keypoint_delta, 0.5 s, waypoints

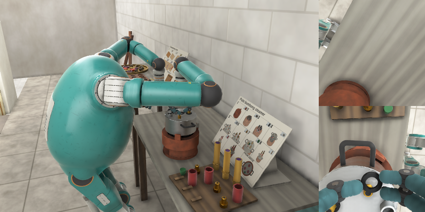R 96 518 1209, 0 100 -4, -92 -1 -40, 19, tips 0 -20 129, 12 17 131, -12 17 131. L -11 579 1503, 0 100 2, 67 -1 74, 126, tips 0 95 132, 12 -93 134, -12 -93 134. Base. Camera 769, -1 37 93, 100 2 0

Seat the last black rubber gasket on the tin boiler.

R495515529491501512502501509t500502500i500499499m500499500 L500500500t500501499i500499500m500499500 B500500500
